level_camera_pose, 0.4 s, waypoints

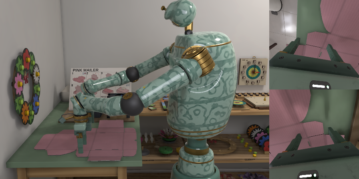R -246 559 1578, 1 100 2, -1 -2 100, 91. L -241 559 1276, 1 100 -2, -1 2 100, 92. Base. Camera 600, 0 22 97, 100 1 0
R439640645501600502499498600091 L440640569501600498499502600092 B500500500

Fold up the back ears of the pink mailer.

R439641643500600497499503600091 L440641570501600503499497600092
